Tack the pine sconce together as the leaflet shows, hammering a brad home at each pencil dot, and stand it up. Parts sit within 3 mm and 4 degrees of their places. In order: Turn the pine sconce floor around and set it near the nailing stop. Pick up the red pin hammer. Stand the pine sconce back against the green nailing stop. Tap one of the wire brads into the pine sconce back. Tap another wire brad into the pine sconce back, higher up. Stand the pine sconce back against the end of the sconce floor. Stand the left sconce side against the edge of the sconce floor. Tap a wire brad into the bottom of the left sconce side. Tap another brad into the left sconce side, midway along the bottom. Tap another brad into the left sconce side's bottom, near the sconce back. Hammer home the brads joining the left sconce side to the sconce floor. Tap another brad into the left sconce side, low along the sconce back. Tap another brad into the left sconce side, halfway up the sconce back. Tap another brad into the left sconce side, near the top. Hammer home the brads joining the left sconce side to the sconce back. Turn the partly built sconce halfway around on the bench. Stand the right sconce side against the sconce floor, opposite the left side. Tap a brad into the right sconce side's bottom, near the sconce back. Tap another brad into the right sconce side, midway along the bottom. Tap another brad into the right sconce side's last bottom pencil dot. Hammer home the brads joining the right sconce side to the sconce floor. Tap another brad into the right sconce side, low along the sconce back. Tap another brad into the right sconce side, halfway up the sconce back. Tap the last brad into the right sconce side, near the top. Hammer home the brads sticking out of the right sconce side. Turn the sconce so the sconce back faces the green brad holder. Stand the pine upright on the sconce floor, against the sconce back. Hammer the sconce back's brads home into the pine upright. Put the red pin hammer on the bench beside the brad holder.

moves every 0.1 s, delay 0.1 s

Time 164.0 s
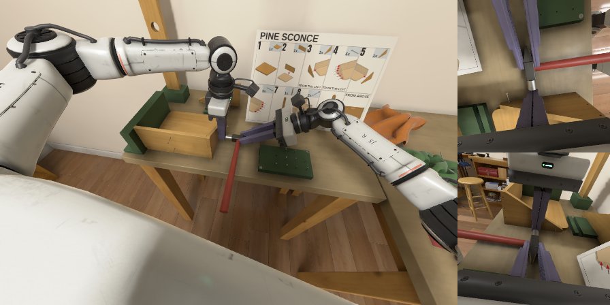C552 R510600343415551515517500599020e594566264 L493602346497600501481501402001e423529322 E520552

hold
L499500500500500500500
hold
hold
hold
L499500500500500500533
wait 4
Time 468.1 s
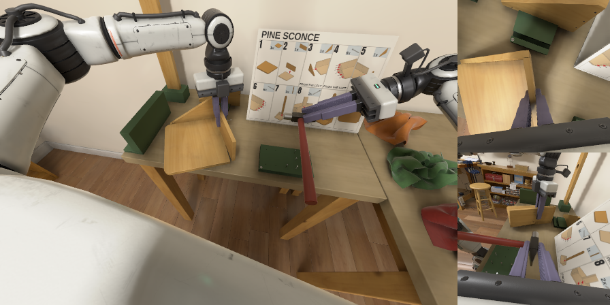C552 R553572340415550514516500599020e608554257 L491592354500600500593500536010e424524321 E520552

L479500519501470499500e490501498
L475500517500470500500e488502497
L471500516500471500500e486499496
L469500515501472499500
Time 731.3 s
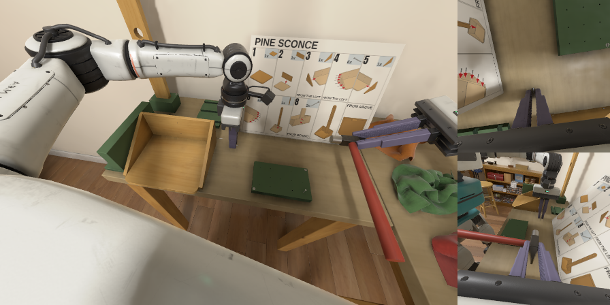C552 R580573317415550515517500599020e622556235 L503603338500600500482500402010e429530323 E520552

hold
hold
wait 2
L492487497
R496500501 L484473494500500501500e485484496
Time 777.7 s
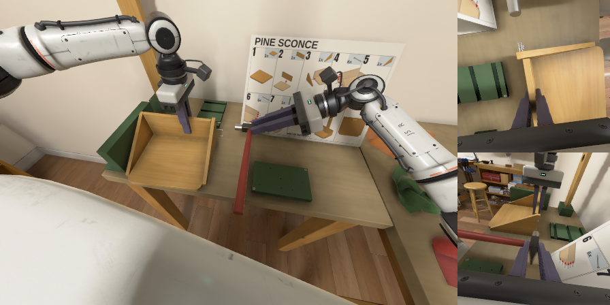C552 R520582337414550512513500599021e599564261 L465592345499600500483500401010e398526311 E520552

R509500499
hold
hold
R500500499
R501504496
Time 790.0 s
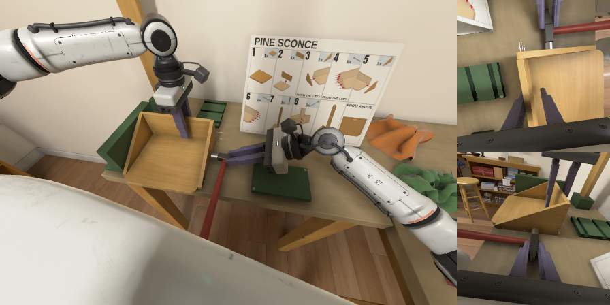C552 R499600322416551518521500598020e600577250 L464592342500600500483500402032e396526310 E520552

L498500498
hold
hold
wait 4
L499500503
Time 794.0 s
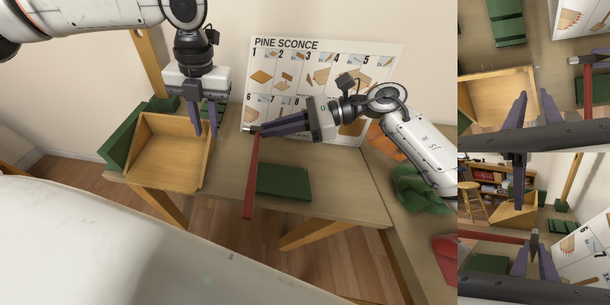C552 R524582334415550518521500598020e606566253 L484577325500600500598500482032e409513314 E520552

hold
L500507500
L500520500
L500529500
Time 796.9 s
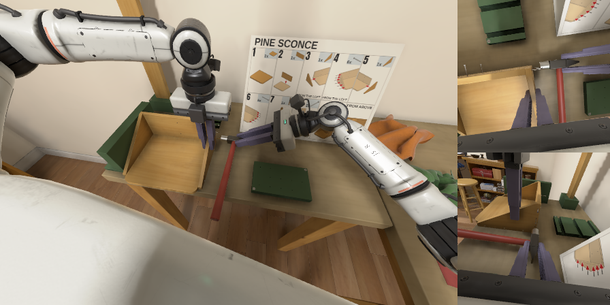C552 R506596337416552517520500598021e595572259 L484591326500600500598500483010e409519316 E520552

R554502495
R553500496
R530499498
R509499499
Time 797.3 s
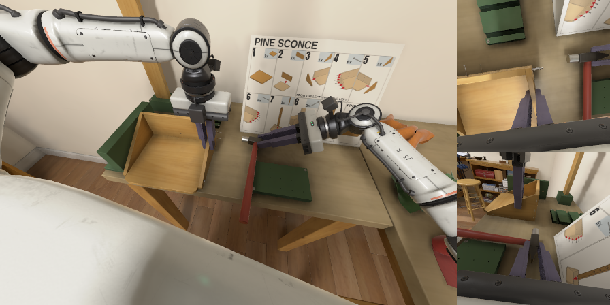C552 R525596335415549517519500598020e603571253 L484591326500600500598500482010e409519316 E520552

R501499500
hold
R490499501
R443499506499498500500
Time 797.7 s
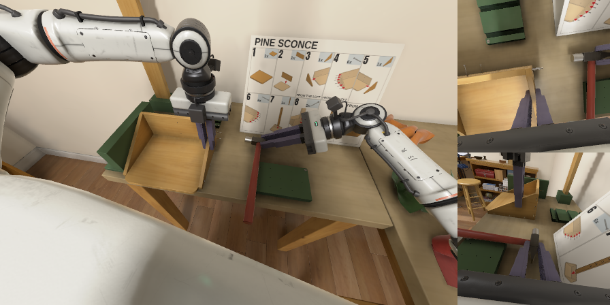C552 R526596335415550517519500598020e604571252 L484591326500600500598500482010e409519316 E520552

R406498508499496500500
R457498503
R530498496
R553502495
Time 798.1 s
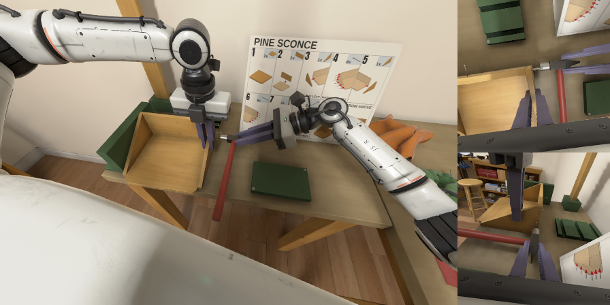C552 R507595337415550513516500599020e594571261 L484591326500600500598500482010e409519316 E520552

R554499496
R531499497
hold
R501500500
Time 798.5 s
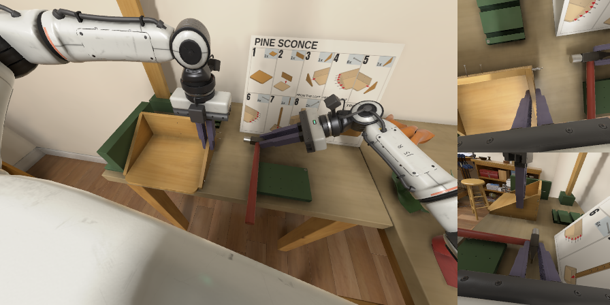C552 R525595335414550514516500599020e602570254 L484591326500600500598500482010e409519316 E520552

R500500500
R490500501
R443499506
R407498508
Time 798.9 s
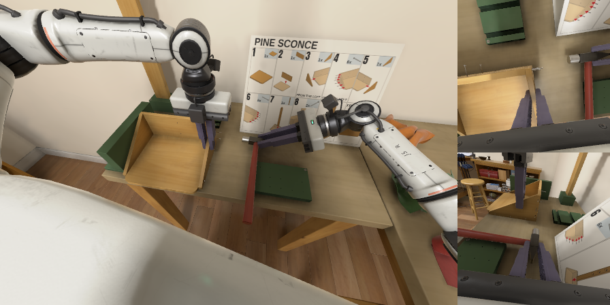C552 R521596336415550514516500599020e602570255 L484591326500600500598500482010e409519316 E520552

R457498503
R500500500499500500500 L500500500500500500500
hold
hold
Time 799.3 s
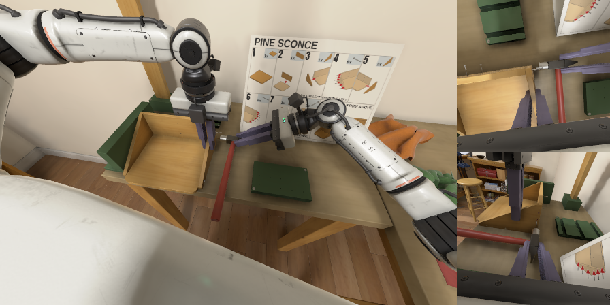C552 R505596337415551513516501599020e594571261 L484591326500600500598500482010e409519315 E520552

hold
hold
R504498500
R536497497500500502500 L498502500
R565497494500500503500 L497504499
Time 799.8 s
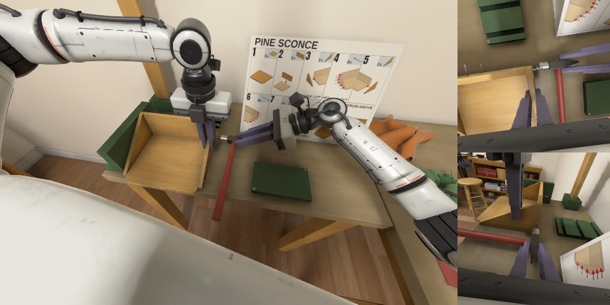C552 R508596337415551513515501599020e595571261 L484591326500600500598500482010e409519315 E520552

R550497495 L496504499
R516499498 L496504499500501500500
hold
R500499500500500500500
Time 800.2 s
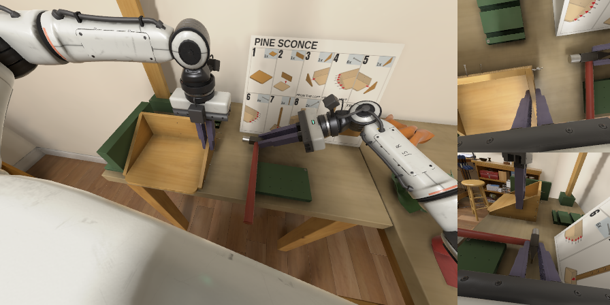C552 R524595335414549513516500599020e602570254 L484591326501600500598499482010e409519315 E520552

hold
R491499501
R444500505
R407499508
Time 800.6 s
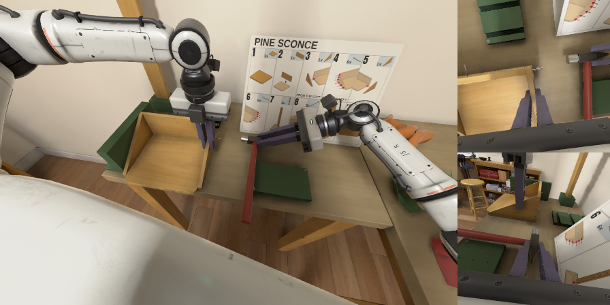C552 R520595336414549514516499599020e601570255 L484591326501600500598500482010e408519316 E520552

R457498502
R527497496
R499506502498501499500 L499500501500500500500
R482503504
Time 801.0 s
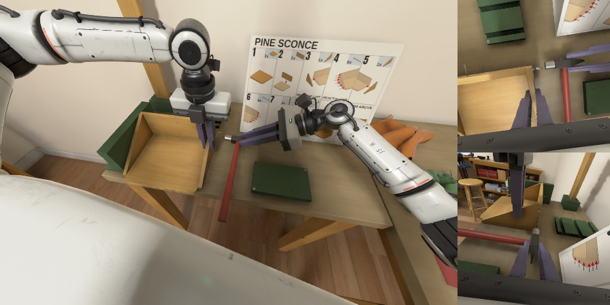C552 R511596337415550514516500599021e596571259 L484591326501600501598500482010e409519316 E520552

R487499502499500499500
R498498500
hold
R518498497 L497501500
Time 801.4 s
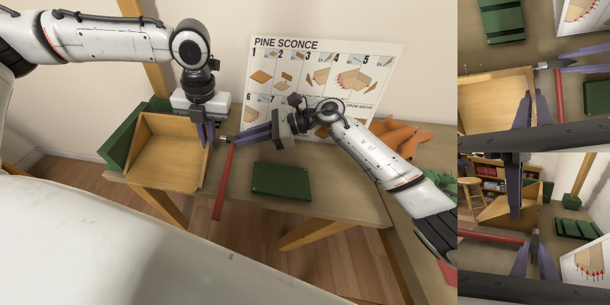C552 R505596338415552513516500599020e594571261 L484591326500600501598500483010e409519315 E520552

R554497493500500503500 L496503500499501501500
R561498493 L496504499
R532499496499500502500
hold
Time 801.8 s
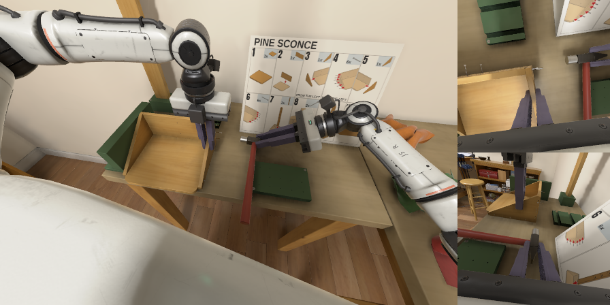C552 R524595335414549514516500599020e601571255 L483591326500600501598500482010e408519316 E520552

hold
hold
R443498506
R401497509
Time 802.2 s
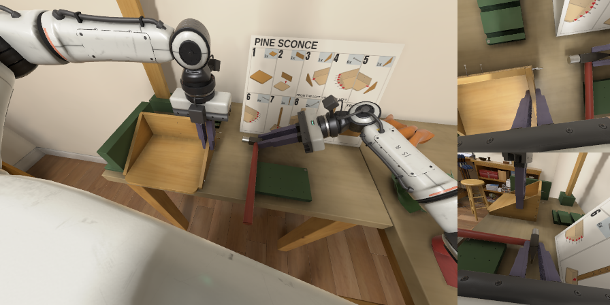C552 R522596336414549514517500599020e602571254 L484591326500600501598500482010e408519316 E520552

R453498503
R500500500499500500500 L500500500500500500500
hold
hold
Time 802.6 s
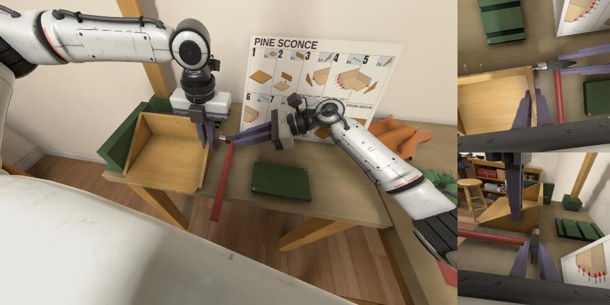C552 R504596337415551513516501599020e594571261 L484591326500600501598500483010e409519315 E520552

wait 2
R505499500
R536498497500500502500 L498502500
R565498494 L496504500499501500500
R550498495500500502500
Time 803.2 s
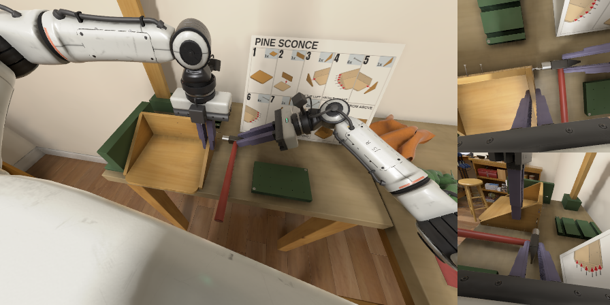C552 R511596337415551513516500599020e597571258 L484591326501600501598500483010e409519316 E520552

R516499499
hold
hold
R445499505
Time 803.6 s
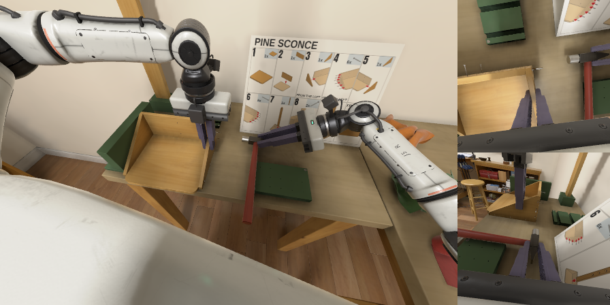C552 R524595336414549514516500599020e602570255 L484591326501600501598499482010e409519316 E520552

R403498508
R453498503
R528497497
R551502496
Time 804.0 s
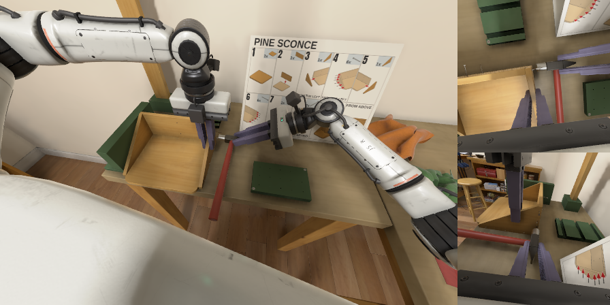C552 R504595337415550513516500599021e594571261 L483591326501600501598500482010e408519316 E520552

R553500495
R531499497 L496504499
hold
hold
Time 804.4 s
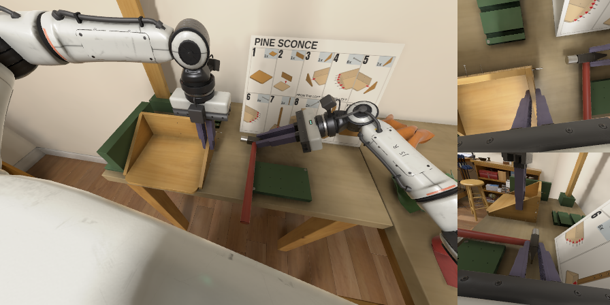C552 R523595336414549514516500599020e602570255 L484591326501600501598499482010e408519316 E520552

hold
R445499505499500500500
R403499509
R453498503
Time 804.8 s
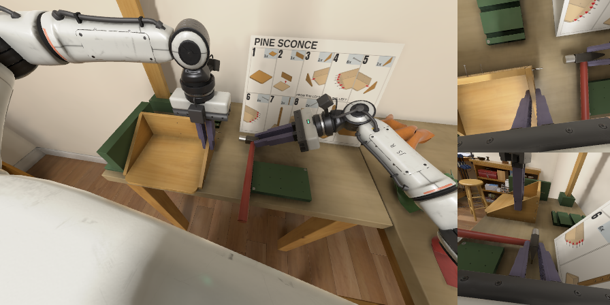C552 R514595337414549514516500599020e598571258 L483591326500600501598500482010e408520316 E520552

R500500500499500500500 L500500500500500500500
hold
hold
hold
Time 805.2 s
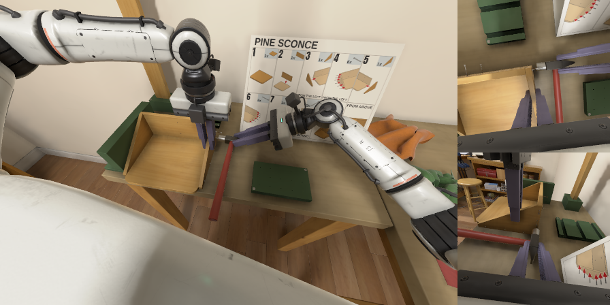C552 R504596337415551513516501599020e594571261 L484591326500600501598500483010e409519315 E520552

hold
R505498500
R536497497500500502500 L498502500
R565497494500500503500 L496504499499501500500
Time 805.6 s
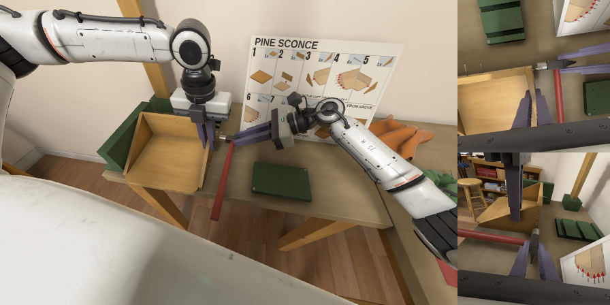C552 R506595337415551513516500599020e594571261 L484591326501600501598500482010e409519316 E520552

R550498495
R516499498
R500500500
hold
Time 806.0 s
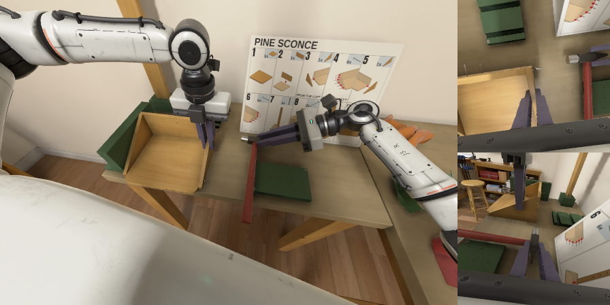C552 R523595336414549514516500599020e602570255 L484591326501600501598499482010e408520315 E520552

hold
hold
R445499505
R403498508
R453497503
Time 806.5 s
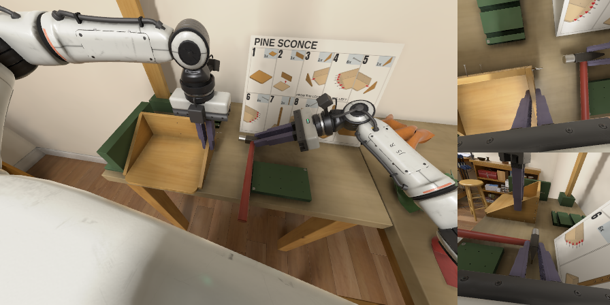C552 R514595337414549514516500599020e597571258 L483591326500600501598500482010e408520316 E520552

R500500500499500500500 L500500500500500500500
hold
hold
hold
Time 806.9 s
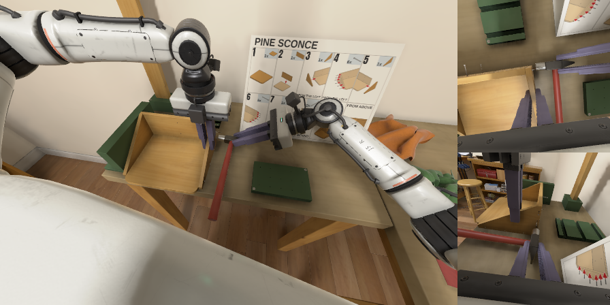C552 R504596337415551513516501599020e593571261 L484591326501600501598500482010e409519315 E520552

hold
R505498499
R536497497500500502500 L498502500
R565498494501500502500 L496504499499501500500
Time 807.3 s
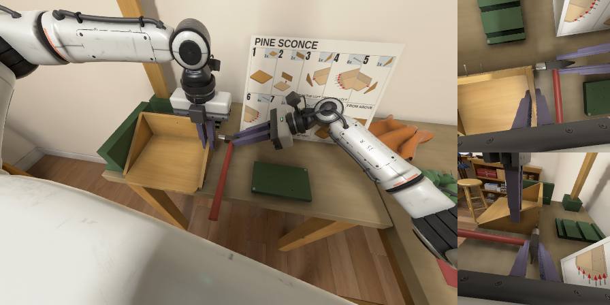C552 R504595337415551513516501599020e594570261 L484591326501600501598500482010e409519316 E520552

R550498495
R516499498
R500500500
hold
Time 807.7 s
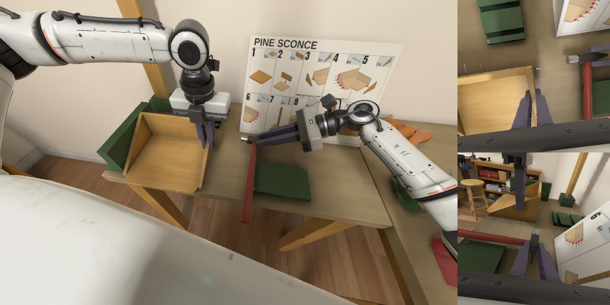C552 R523595336414549514516499599020e602570255 L484591326501600501598499482010e408520315 E520552

R491500501
R445499506
R409498508
R458498502
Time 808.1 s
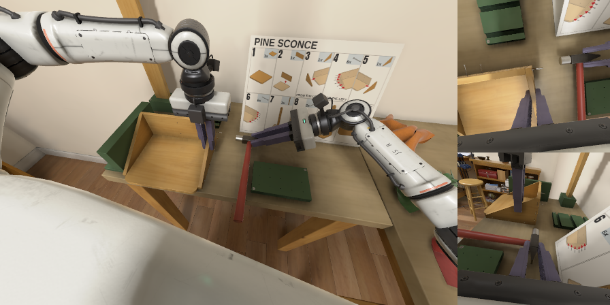C552 R513595337414549514516500599020e597571258 L483591326501600501598499482010e408520316 E520552

R500500500499500500500 L500500500500500500500
hold
hold
hold
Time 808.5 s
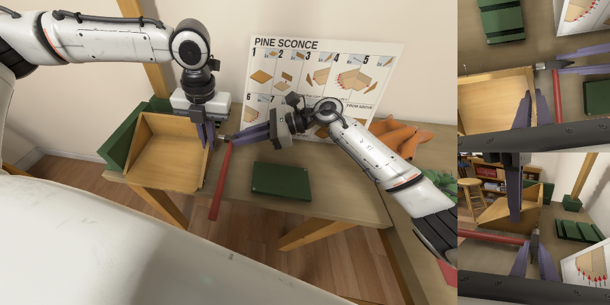C552 R503595337415551513516500599020e593570261 L484591326501600501598500482010e409519315 E520552

hold
R505499500
R536498497500500502500 L497502500
R565498494 L496504500499501500500
R549498495500500502500
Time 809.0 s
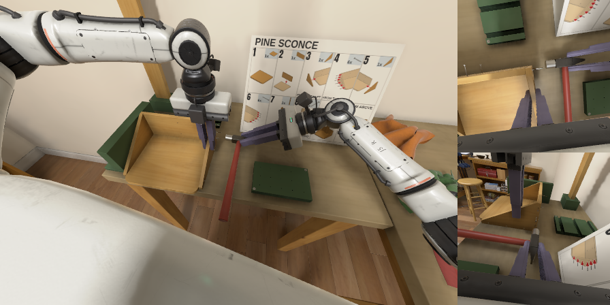C552 R514595337415550514516500599020e597570259 L484591326501600501598499482010e409520316 E520552

R516499498
hold
hold
R445499506
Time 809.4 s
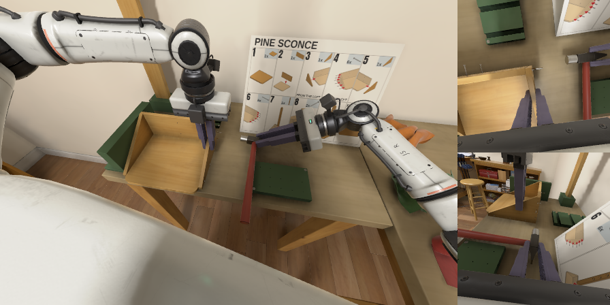C552 R522595336414549514516499599020e602570255 L484591326501600501598499482010e408520316 E520552

R404499509
R453498503499500500500
R500500500499500500500 L500500500500500500500
hold
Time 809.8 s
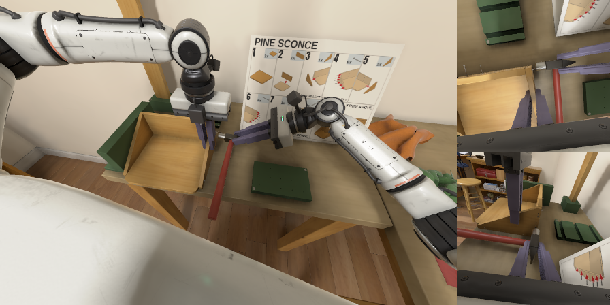C552 R503595338415550514516499599021e594570261 L484591326501600501598499482010e408520316 E520552

hold
hold
hold
R505498500
R536497497500500502500 L498502500
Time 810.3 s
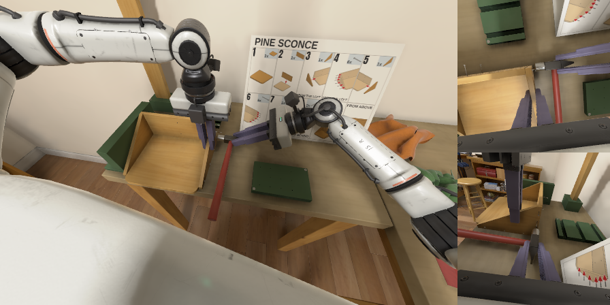C552 R503596338415551514516500599020e593570262 L484591326501600501598499482010e409520316 E520552

R565498494500500503500 L496504500499501500500
R550498495
R516499498
hold
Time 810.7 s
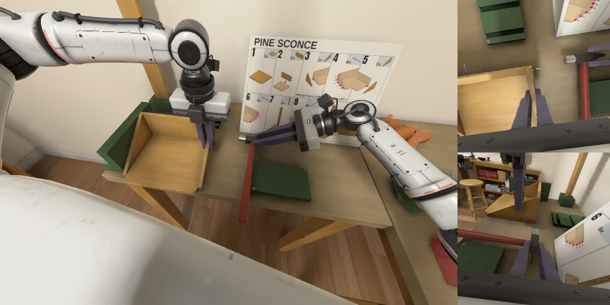C552 R522594336414549514516499599020e601570255 L483591326501600501598499482010e408520316 E520552

hold
R446500506
R405499509
R453498502
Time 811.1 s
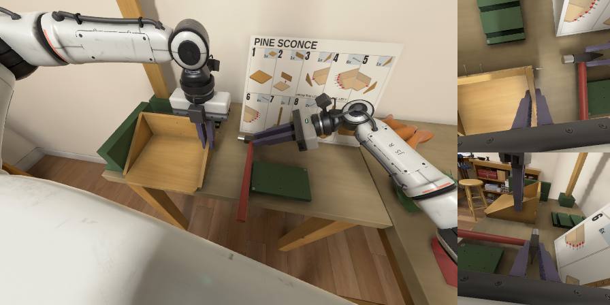C552 R513595337414549514516500599020e597571258 L483591326501600501598499482010e408520316 E520552

R500500500499500500500 L500500500500500500500
hold
hold
hold
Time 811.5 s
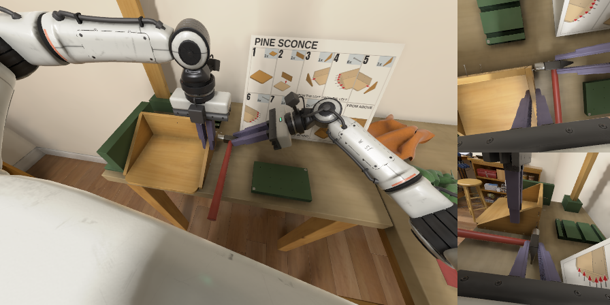C552 R503595338415551513516500599020e593571262 L484591326501600501598499482010e409520315 E520552

hold
R505498500
R536497497500500502500 L498502500
R564498493500501502500 L496504499499501501500
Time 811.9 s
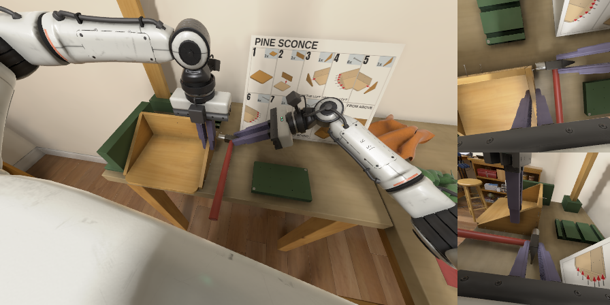C552 R505595337415550513515500599020e594570261 L484591326501600501598499482010e409520315 E520552

R549498494
R516499498
hold
hold
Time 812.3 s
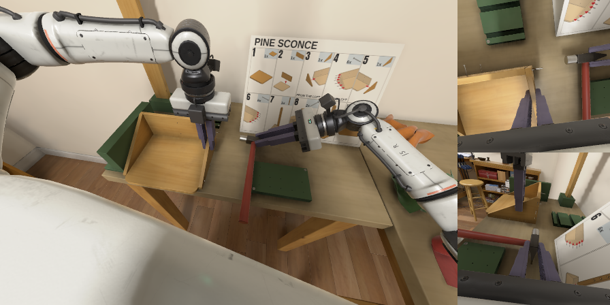C552 R522594336414549514516500599020e602570255 L484591326501600501598499482010e409520316 E520552

R446498506
R404496509
R453496503499499500500
R527497497
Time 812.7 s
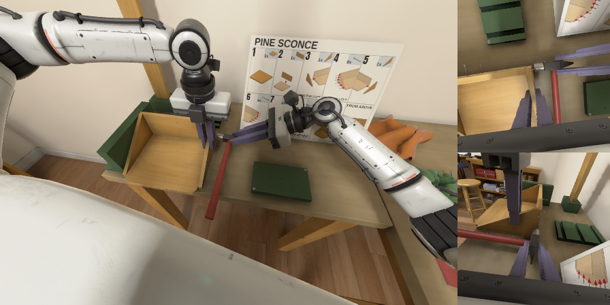C552 R502594338416552514516500599021e593570262 L484591326500600501598500482010e408520316 E520552

R550503495
R553500495
R531499497
R510499499
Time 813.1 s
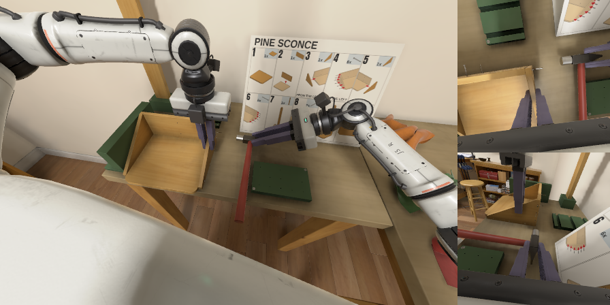C552 R521594336414549514516500599020e600570256 L484591326501600501598499482010e408520316 E520552

hold
hold
R446500506
R406500509
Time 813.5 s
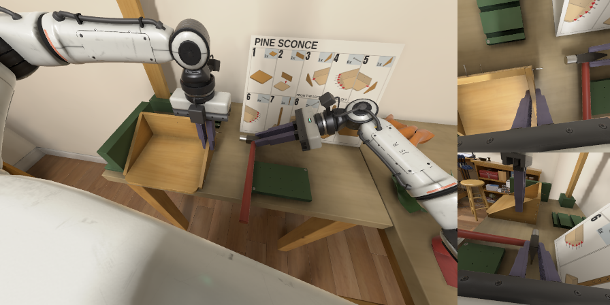C552 R519594337414549514516500599020e601570255 L484591326501600501598500482010e408520316 E520552

R453499503
R500500500499500500500 L500500500500500500500
hold
hold
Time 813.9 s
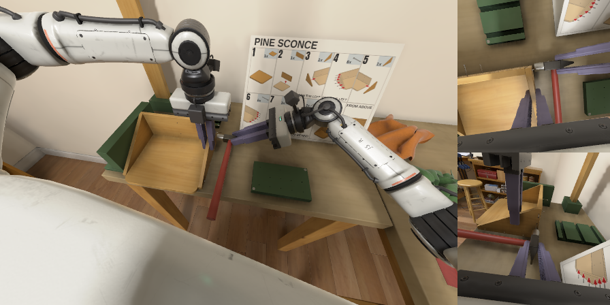C552 R502595338415550513515500599020e593570262 L484591326501600501598500482010e408520315 E520552

hold
hold
R505499499
R536498497 L498502500
R564498494500500502500 L497503500499501501500
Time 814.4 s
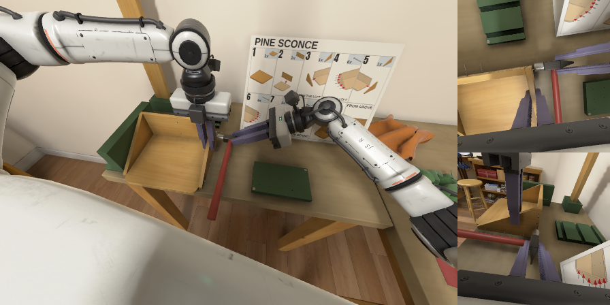C552 R503594338415551513515500599020e593570262 L484591326501600501598499482010e409520316 E520552

R549499495 L496504500
R516500498
hold
hold
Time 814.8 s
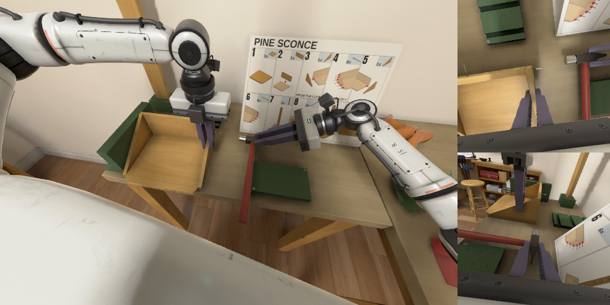C552 R521594336414549514515500599020e601570256 L484591326501600501598500482010e408520316 E520552

R447500505
R407500508499501500500
R455500503
R500500500499500500500 L500500500500500500500
